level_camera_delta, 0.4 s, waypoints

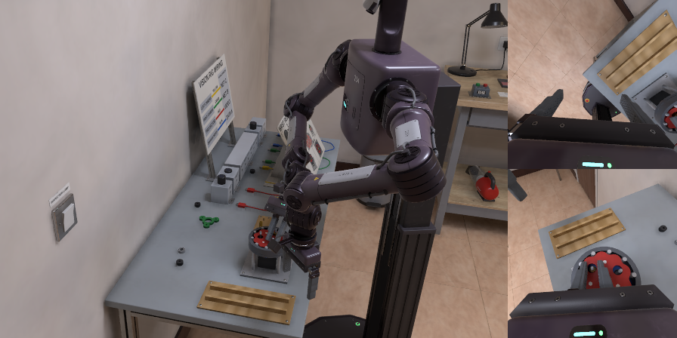R 89 943 1322, -35 77 -53, -84 -1 54, 19. L 145 898 1075, 1 100 1, -47 0 88, 109. Base. Camera 1069, 1 47 88, 100 -3 0

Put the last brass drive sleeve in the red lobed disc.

R499478501500501500500 L500500500 B500500500
